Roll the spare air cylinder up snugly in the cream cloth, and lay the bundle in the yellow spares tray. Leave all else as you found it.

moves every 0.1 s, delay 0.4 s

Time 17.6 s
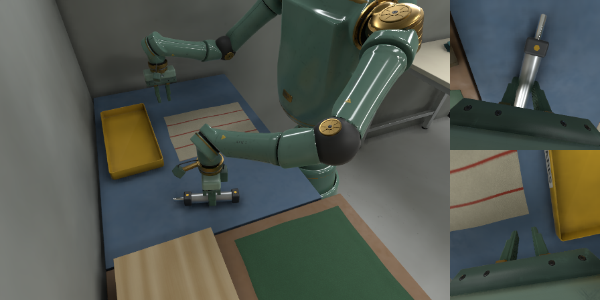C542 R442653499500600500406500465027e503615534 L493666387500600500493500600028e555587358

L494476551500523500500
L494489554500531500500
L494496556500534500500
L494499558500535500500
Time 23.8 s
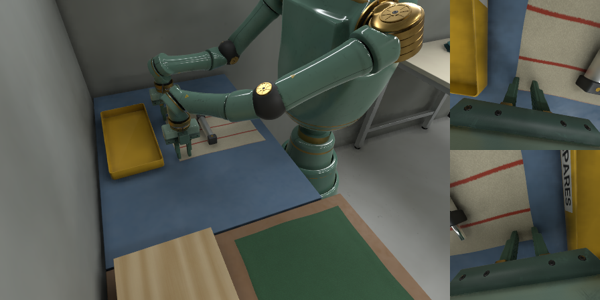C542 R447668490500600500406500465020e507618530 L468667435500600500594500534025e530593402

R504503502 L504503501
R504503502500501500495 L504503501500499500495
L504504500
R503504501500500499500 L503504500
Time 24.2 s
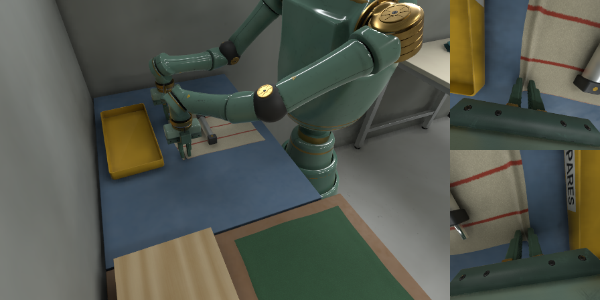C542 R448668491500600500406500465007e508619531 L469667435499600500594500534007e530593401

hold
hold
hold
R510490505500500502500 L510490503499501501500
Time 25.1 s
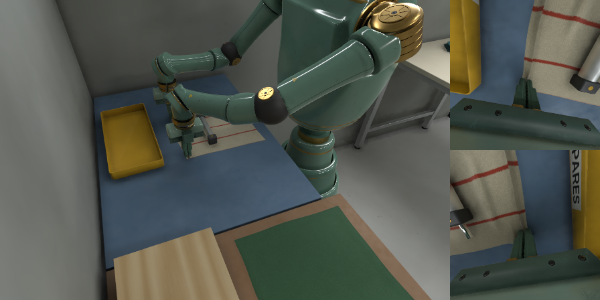C542 R453664493496600499406496465002e512622536 L474663437496600499594504534002e532593394

R532486514498501506500e527508524 L534485511497500506500
R535495515499500503500e527506523 L535494512498500503500
R533508514501500499500e525505520 L534508511500500499500
R529520513502500496500e523505514 L530520510501499496500
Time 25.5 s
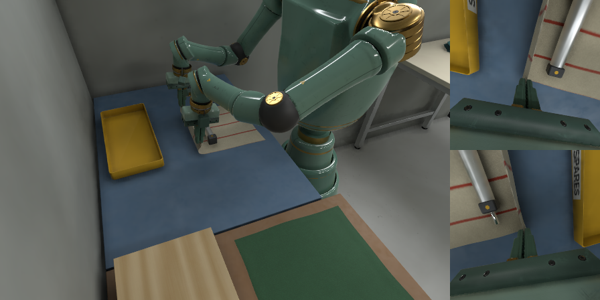C542 R463654496486599495407485466002e521626546 L484653440486599495593514534002e534589384

R519526508503500495500e518505507 L520526506501499495500
R509526505502500496500e512503501 L511526502501500495500
R502519502 L504520500
R499512501501500499500 L501512499500500499500
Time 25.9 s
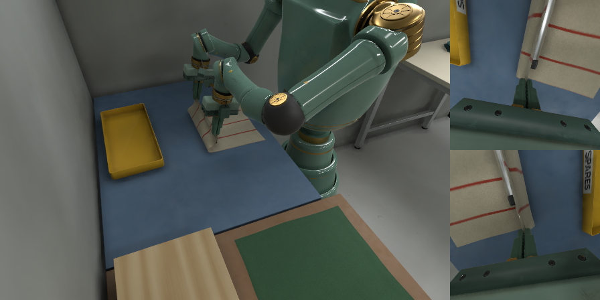C542 R477654502483598493408482466002e532629554 L498653445483598494593518533002e536591383

R499505501 L500505499
hold
R500500502
hold
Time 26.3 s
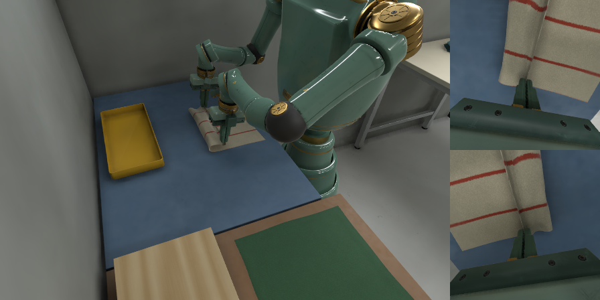C542 R481663503488599495407487466002e535630554 L502663447489599496593512534002e538596384

hold
R499499501501501500513 L501501498500500499513
hold
hold
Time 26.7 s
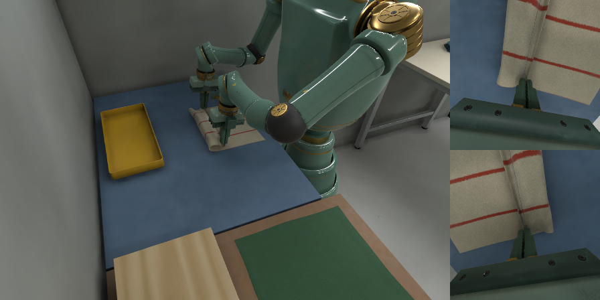C542 R481664503489599495407488465002e535630554 L502663447489599496593512534002e538596385

L500499500
R504495502 L504494502
R516479506500500499500e500495513 L516479507500500499500
R531471512501499498506e491484534 L531471512501500498506
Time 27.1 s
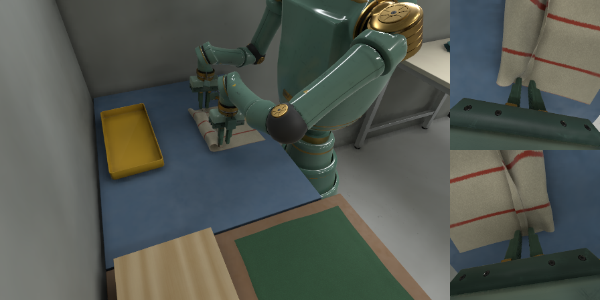C542 R481664503489599496407488466015e535630554 L502664446489599496593511534015e538596384

R546485517502500496500e497478546 L545485518501500496500
R554503520503500493509e513483540 L553502521502500494509
R552509519502500492500e524490529 L551508520502500493500
R544508516502500494500e525493521 L543507516502500494500
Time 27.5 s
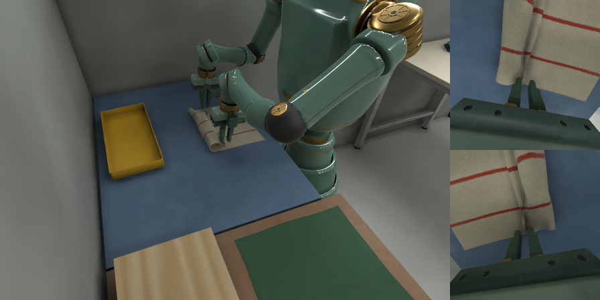C542 R487657505490599497407489466016e534627561 L508656449490599497593510534016e537593383

R531506511502500496500e518495514 L530506511501500496500
R518504506501500497500e510497507 L518503507501500497500
R508502503 L508501503
R503500501
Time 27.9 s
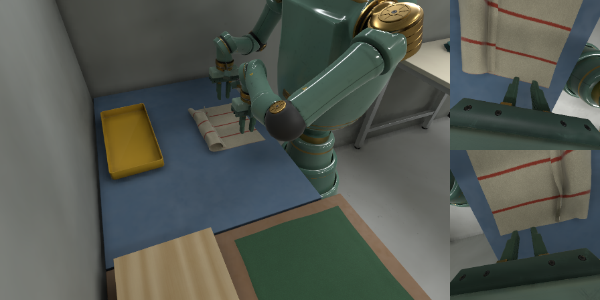C542 R506658512497600499406497466025e542622574 L527658456498600499594503534025e537596386

hold
hold
R500504500 L501504500
R502515499 L503515499
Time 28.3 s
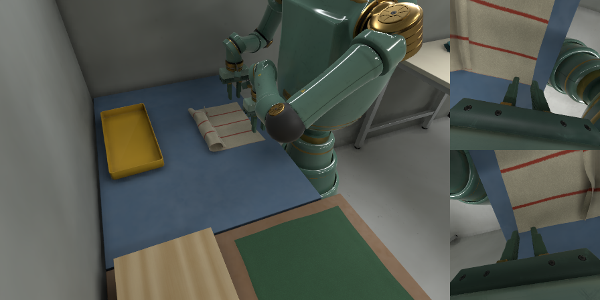C542 R512660515500600500406500466025e545621576 L533659458501600500594499534025e537597387

R503523498 L505523498
R503520499 L504521498
R502513500 L502514498
R501507500 L501508499
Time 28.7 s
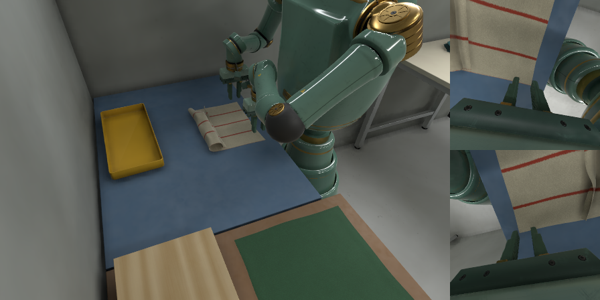C542 R513662514501600500406501466025e547622576 L534662458501600500594499534025e539599387

R501506500 L500506499
R500505499 L499505499
R499503499500500499494 L498504498500500500494
R498503499 L497503498
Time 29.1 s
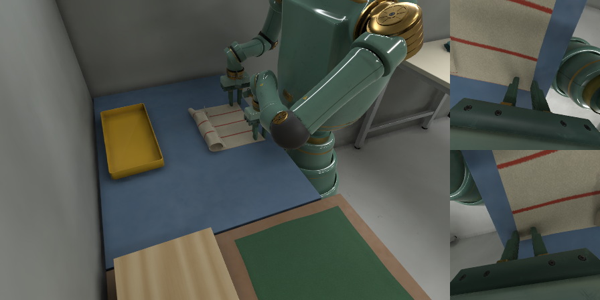C542 R513668514500600500406500466025e551623575 L535668458501600500594499534025e541603387

R497502498500500499494 L497502498500500500493
R496502498 L496502498
R496502498500500499495 L496502498499500500496
R497502499 L496503498
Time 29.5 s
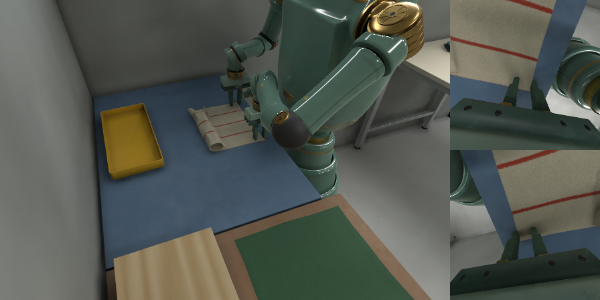C542 R513668514500600500406500466019e550623574 L534668458501600500594499534019e541603386

R497502499500500500495 L496503498500500500495
R497502499 L496502497
R498502499
hold
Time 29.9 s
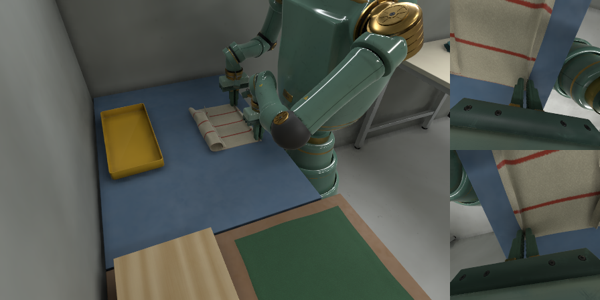C542 R512668513500600501406501466006e549623573 L533668457501600500594500534007e541602386

R499502500 L499502499
hold
hold
R488484496498500504500 L487484495498500504500
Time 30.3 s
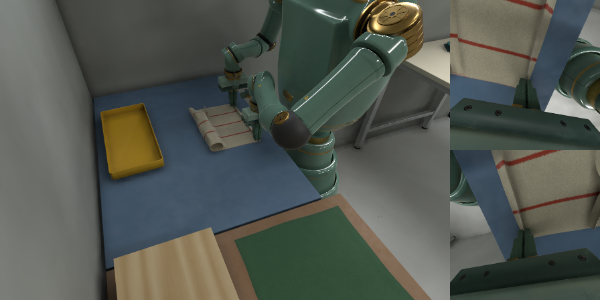C542 R511668513500600501406500466002e548623573 L532668457501600500594499534002e541602386

R475466492496500508500 L475466490496500509500
R469458490496500510500e474496497 L470457488496500511500
R468458490496500511500e473496494 L469458488496500511500
R466459489495500513500e474497492 L466460487495500512500
R463462488495500514500e475498490 L463463486494499514500
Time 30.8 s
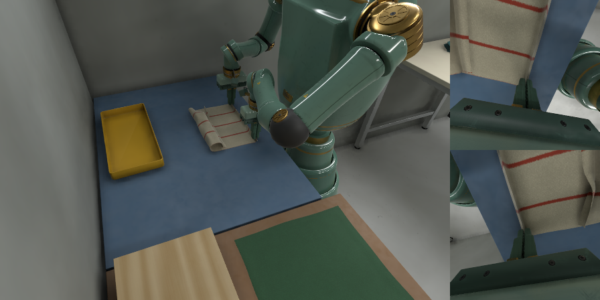C542 R506661511494600498406494466002e544623573 L527661455494600498594506534002e538597385

R459468486495500514500e478501485 L460468485494499514500
R456475485496500513500e481503480 L457475484495500512500
R454489484497500509500e482505475 L454489483497500508500
R453503483499500503500e483505472 L454505482
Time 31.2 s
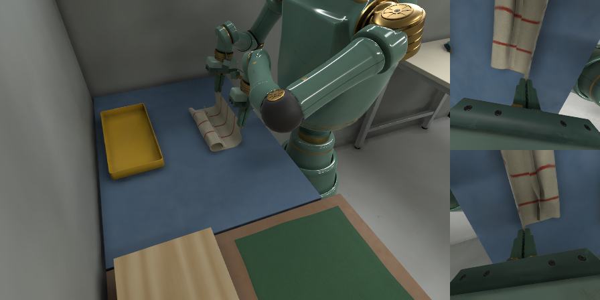C542 R489642506474596490410473467002e532621570 L510642449474596490590528533002e533584383

R457518484501500499500e485504472 L457519483500500499500
R462527486502500496500e487503475 L462528485501500495500
R470536489502500494500 L470537488503500493500
R476541491502500493500 L477542491503500493500
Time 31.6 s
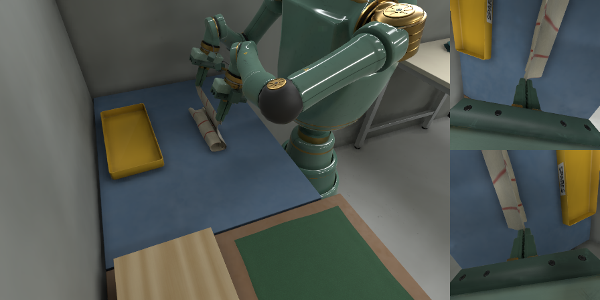C542 R469640499467593487412464468002e524623560 L491640442466593487587537532002e532581381

R486542495502500495500 L486543494502501494500
R494537498502500497500 L495538497502500496500
R499527500501500498500 L500528499502500498500
R501518501 L501518499
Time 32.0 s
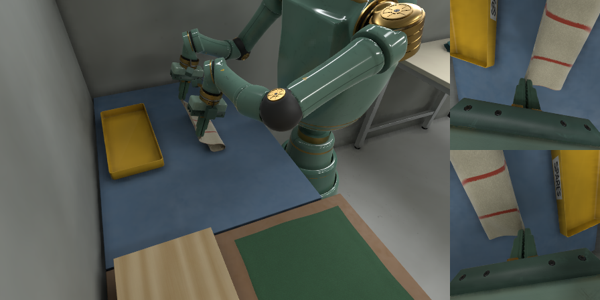C542 R457655494476597490409474467002e518623550 L478655438476596490590526533002e534588385

L501509500
R501503501
hold
hold
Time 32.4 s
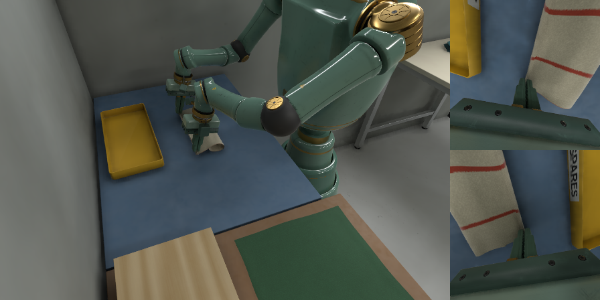C542 R456666494479597492409477466002e519624548 L477665437478597492591523534002e535594388

R500500500501500500513 L501500499500500500513
hold
hold
hold
R501496500 L500498501
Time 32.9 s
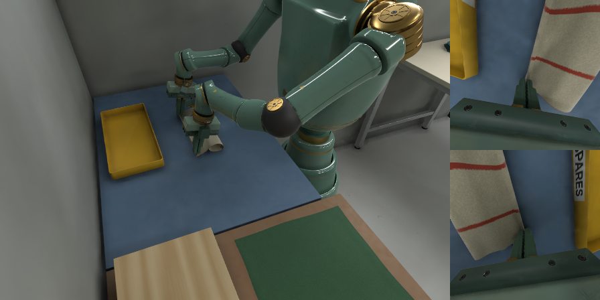C542 R456666494479597492409477466002e519624548 L478666437478597492591523534002e535595388

R504478497 L500485501
R510461493500500499519 L501471499500500499520
R524467482e500503487 L508468495
R537484470500500499517e509510480 L515473491500500498540
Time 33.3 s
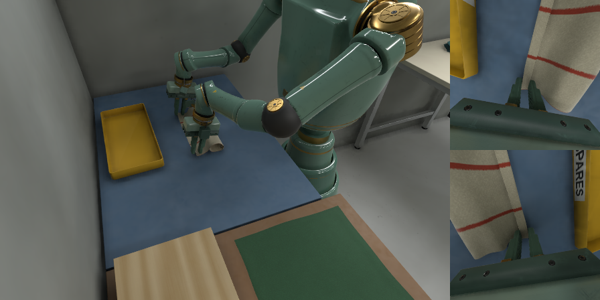C542 R456665494479597492409477466015e519624548 L478665437478597492591523534015e535595388

R544496464e514512477 L520482487501500497525
R544500464501500499511e515511476 L522490486501500497519
R540501468e514510476 L519495488
R534500473500499498504e513508479 L516497491501500498504
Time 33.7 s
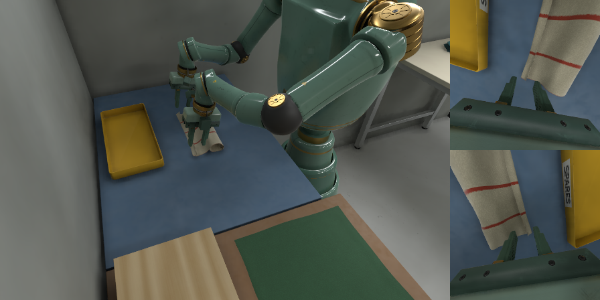C542 R465654487479597492408478467051e519626543 L481654436480598492592522534056e535589382

R524500482 L511498494
R514500489500500499500 L506498496500500498500
R507500495
L501500499
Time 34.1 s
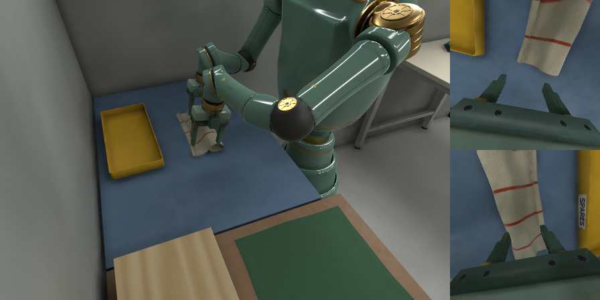C542 R482654473480598493408479466066e525630534 L489651430482598494592519534079e539587375

hold
hold
R500512500502500496497
R501524500503500493495
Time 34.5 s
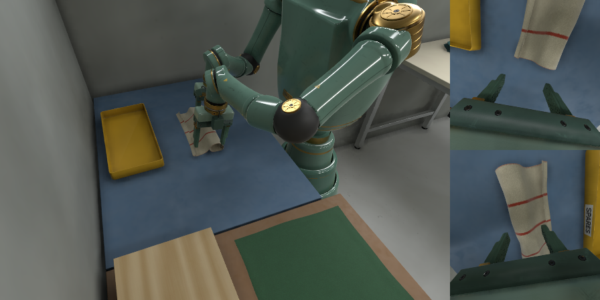C542 R486654470481598493408479466066e527631532 L490650429484599494593517534079e539586373

R501526500503500492500
R501521500502500493500
R501514500501500496500
R501508500501500498500
hold
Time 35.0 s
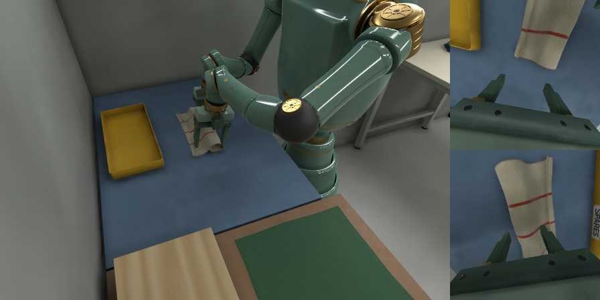C542 R486660470488599496407487466061e526630531 L490650429484599494593517534079e539586373

R500501500
R500500500
hold
hold
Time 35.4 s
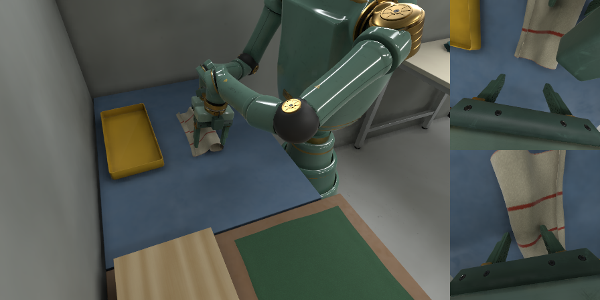C542 R486666470494600498406493466061e526630530 L490650429484599494593517534079e539586373

hold
R501499500500500500460
R501500500500500500460
R500500500500500500460
R500500500500500500490
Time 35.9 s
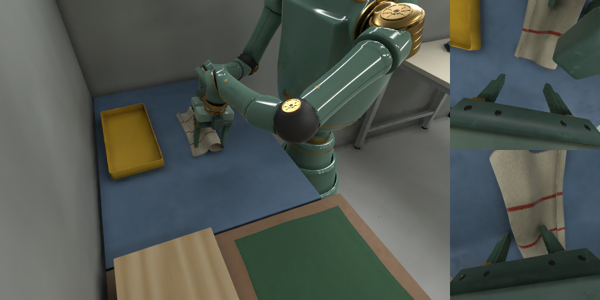C542 R486666470493600498406493466061e526630530 L490650429484599494593517534079e539586373

R496489499498500503490
R489469498496500510490
R475462496495500513500
R461471493496499511500
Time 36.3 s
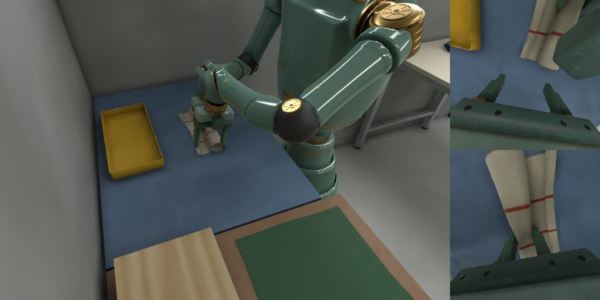C542 R486666470493600498406493466031e526630530 L490650429484599494593517534079e539586373

R450484492497498508500
R446492491497498507500
R450495492497499506500
R456496494497499505500
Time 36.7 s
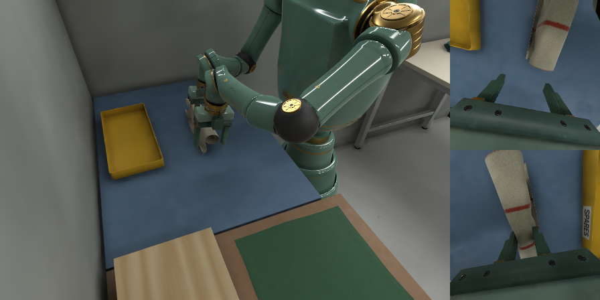C542 R476654468479597492409478466031e520627530 L490650429484599494593517534079e539586373

R466497495498499505500
R478497497
R488498499499500502500
R496498500
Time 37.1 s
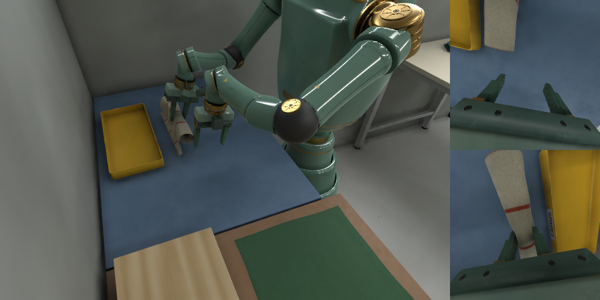C542 R455652465472595488412469465031e509620528 L490650429484599494593517534079e539586373

hold
hold
hold
hold
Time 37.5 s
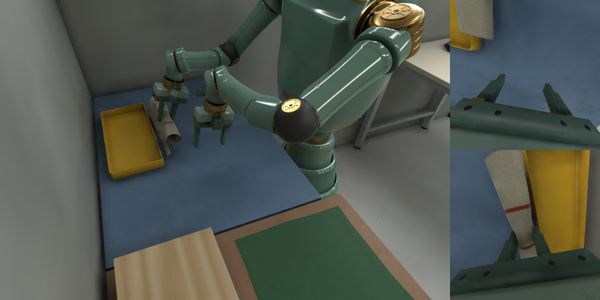C542 R448652464469594487413466465031e507618527 L490650429484599494593517534079e539586373

hold
hold
hold
hold
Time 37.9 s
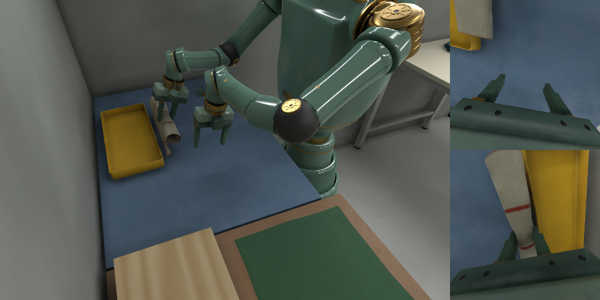C542 R448652464469594487413466465031e507618527 L490650429484599494593517534079e539586373

hold
hold
hold
hold
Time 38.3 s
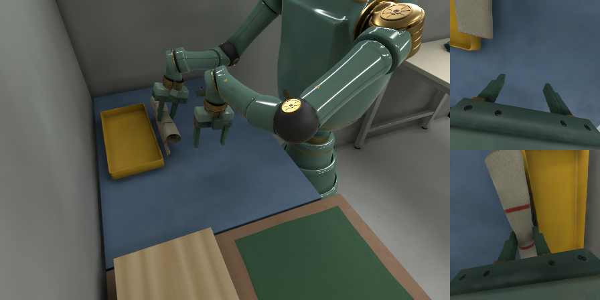C542 R448652464469594487413466465031e507618527 L490650429484599494593517534079e539586373

hold
hold
hold
hold
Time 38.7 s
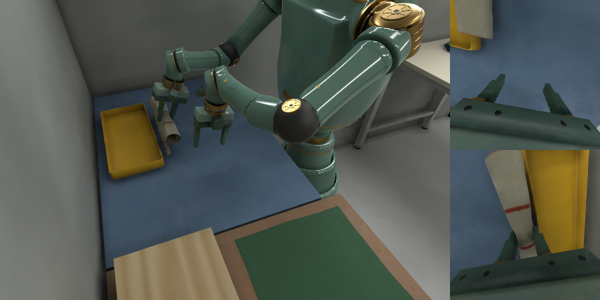C542 R448652464469594487413466465031e507618527 L490650429484599494593517534079e539586373

hold
hold
hold
hold
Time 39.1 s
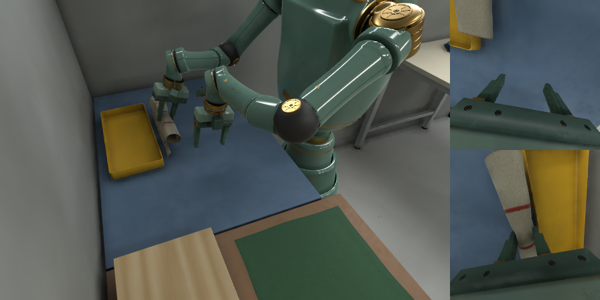C542 R448652464469594487413466465031e507618527 L490650429484599494593517534079e539586373

hold
hold
hold
hold
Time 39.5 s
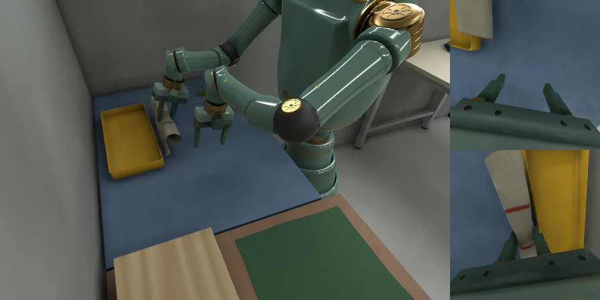C542 R448652464469594487413466465031e507618527 L490650429484599494593517534079e539586373

hold
hold
hold
hold
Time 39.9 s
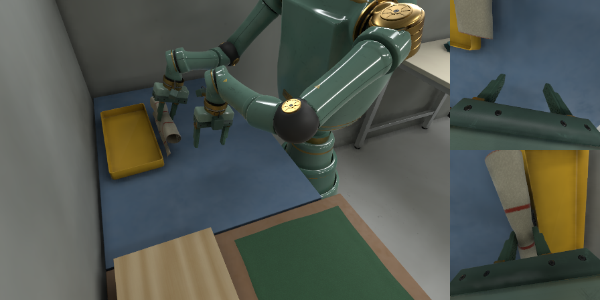C542 R448652464469594487413466465031e507618527 L490650429484599494593517534079e539586373

hold
R483502492
R465504485
R458505481
R460507482
R468511486
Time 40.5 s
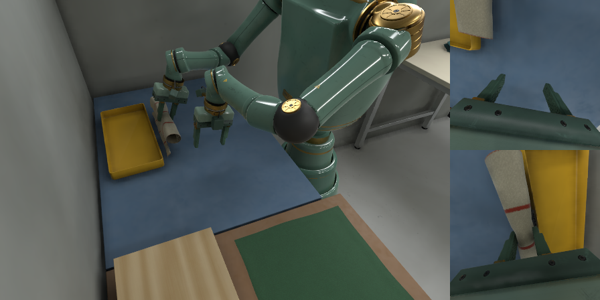C542 R448652464469594487413466465031e505617526 L490650429484599494593517534079e539586373

R476515490
R483518492
R487516493
R491511496
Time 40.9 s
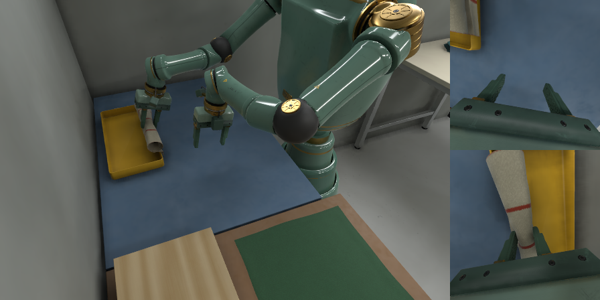C542 R429656456470594487412467465031e497606514 L490650429484599494593517534079e539586373

R495506498
hold
hold
hold
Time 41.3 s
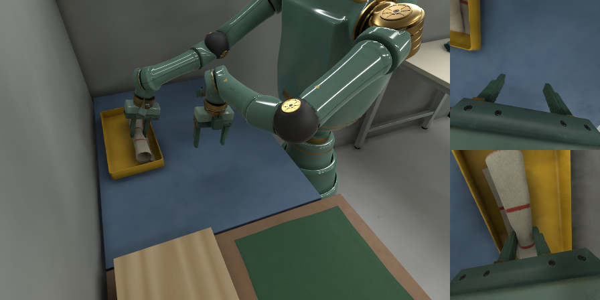C542 R423663454469594487413467465031e495599505 L490650429484599494593517534079e539586373

R500500500500500500519
hold
hold
hold
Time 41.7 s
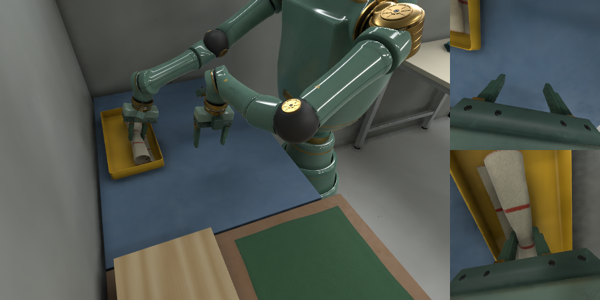C542 R422664454469594487413466465031e495599504 L490650429484599494593517534079e539586373

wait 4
R502497501
R507479503
R514459506500500500518
R526458515
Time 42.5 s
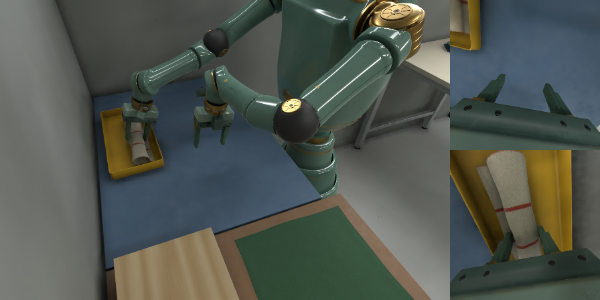C542 R422664453469594487413466465050e495598504 L490650429484599494593517534079e539586373

R536468522500499500539
R542480527
R543486528500500499514
R539491525
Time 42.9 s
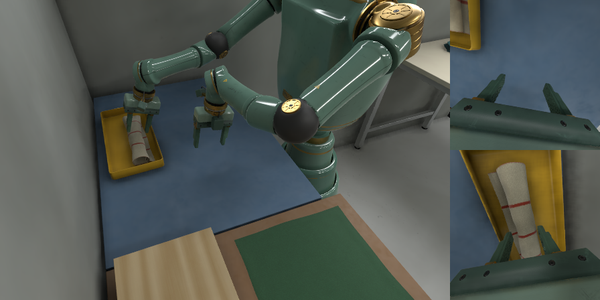C542 R430650458468594487413466465082e497605514 L490650429484599494593517534079e539586373

R532493520501500499505
R522495514
R514497509
hold
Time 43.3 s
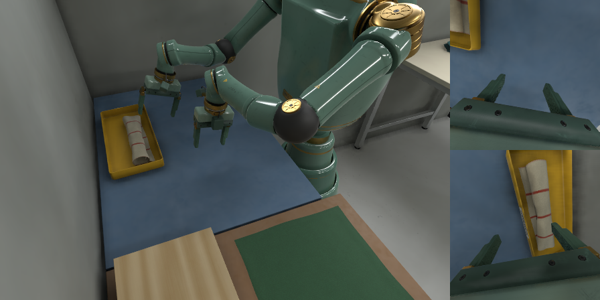C542 R446644467468594486413465465105e505617528 L490650429484599494593517534079e539586373

R503500501
R501499500
hold
hold
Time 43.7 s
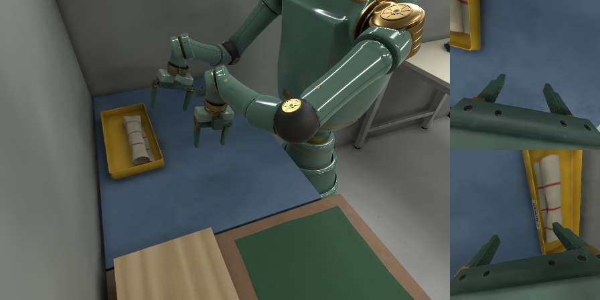C542 R452643471469594487413466464110e508619532 L490650429484599494593517534079e539586373

hold
hold
hold
hold
